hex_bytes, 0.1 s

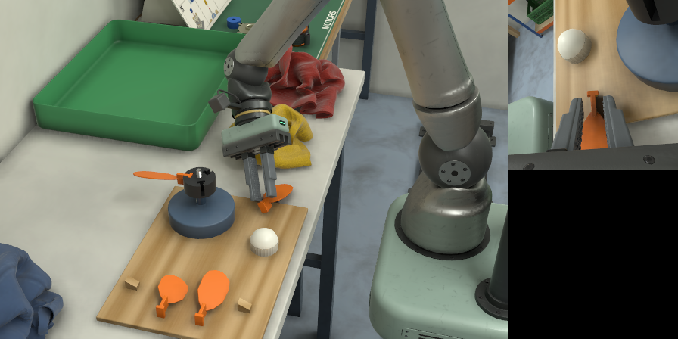R 5 781 1000, 12 64 -76, -83 49 27, 20. Camera 816, -1 59 81, 100 1 0

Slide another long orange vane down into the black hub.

800800800800800800FFF
